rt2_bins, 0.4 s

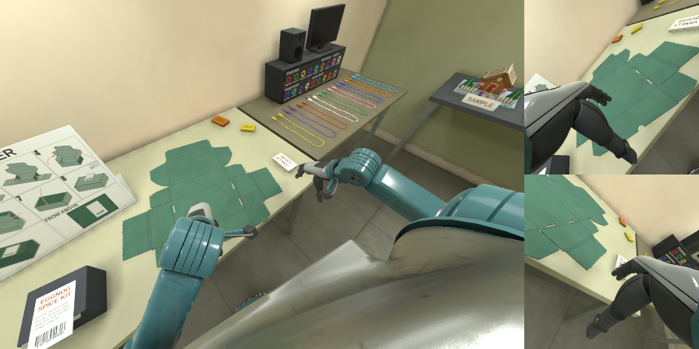R 360 -352 75, 0 0 -100, 100 0 0, 96, tips 15 -12 123, 21 106 124, 4 106 125. L 348 -7 127, 0 0 -100, -100 0 0, 96, tips 15 12 123, 21 -106 124, 4 -106 125. Base. Head -29 51. Camera 131 -38 573, 55 -31 -77, -49 -87 0

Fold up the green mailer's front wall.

0 128 128 128 128 128 128 0 128 128 128 128 128 128 128 128 128 128 128 128 128 128 128 0 128 128 128 128 128 128 128 128 128 163 125 114 128 128
